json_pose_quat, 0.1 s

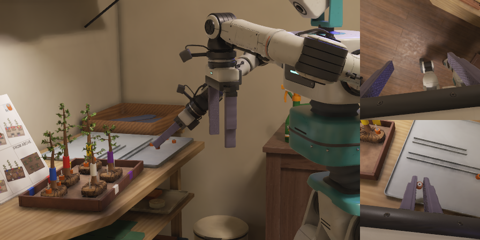R 459 -471 67, 67 -31 -67, -42 -91 0, 14. L 408 165 232, 0 0 -100, 0 -100 0, 128. Base. Camera 783 1512 559, -20 -96 -20, -98 20 -2
{"right": {"position": [0.459, -0.471, 0.067], "rotation": [0.089, 0.893, -0.197, 0.395], "gripper": 0.014}, "left": {"position": [0.408, 0.165, 0.232], "rotation": [0.000, 1.000, 0.001, 0.001], "gripper": 0.128}, "base": [0.000, 0.000, 0.000]}

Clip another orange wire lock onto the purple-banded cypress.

{"right": {"position": [0.491, -0.463, 0.076], "rotation": [0.060, 0.905, -0.130, 0.401], "gripper": 0.000}, "left": {"position": [0.408, 0.165, 0.231]}}
